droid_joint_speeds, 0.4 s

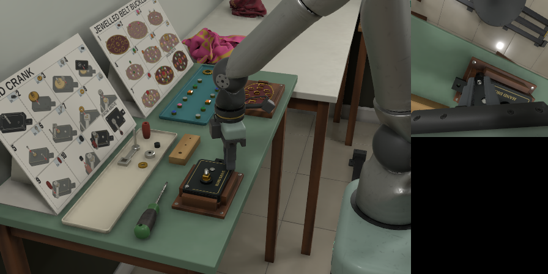R joints -40 13 -41 129 13 42 140, 407 18 58, 0 0 -100, -50 86 0, 16. Torso joints 464. Camera 129 976 729, 28 -81 -52, -95 -32 -1

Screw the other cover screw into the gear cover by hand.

[0.28, -0.05, 0.33, 0.00, -0.14, -0.02, -1.49, 0.86, 0.000]
